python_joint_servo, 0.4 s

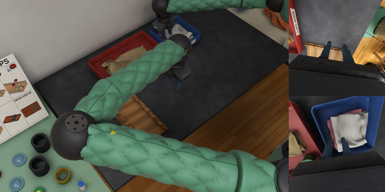R joints 88 25 -94 77 80 -95 53, 919 -109 68, 0 -24 -97, 0 -97 24, 28. L joints 107 45 -108 125 96 -78 -12, 617 126 153, 0 -1 -100, -100 0 0, 36. Torso joints 663. Base. Camera 106 683 1091, 46 -37 -81, -62 -78 0
right.servo_j([1.527, 0.430, -1.641, 1.350, 1.395, -1.662, 0.919])
right.gripper.move(0.028)
left.servo_j([1.871, 0.779, -1.882, 2.184, 1.679, -1.364, -0.204])
left.gripper.move(0.036)
torso.move(0.663)
base.move(0.000, 0.000, 0.000)

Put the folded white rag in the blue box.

right.servo_j([1.534, 0.458, -1.593, 1.367, 1.435, -1.656, 0.903])
